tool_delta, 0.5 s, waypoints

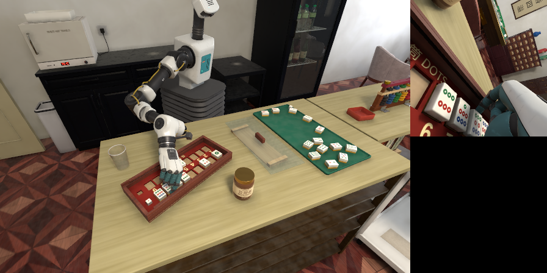R -147 579 483, -32 88 -35, 57 -12 -82, 24, tips 15 19 124, 15 72 126, 7 45 63, -10 43 56, -22 42 51. Base. Camera 611, -2 60 80, 100 3 0

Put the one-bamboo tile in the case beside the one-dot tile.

R490503466499500500503t500498500i501503500m500498507r500498504l500499503 B500500500
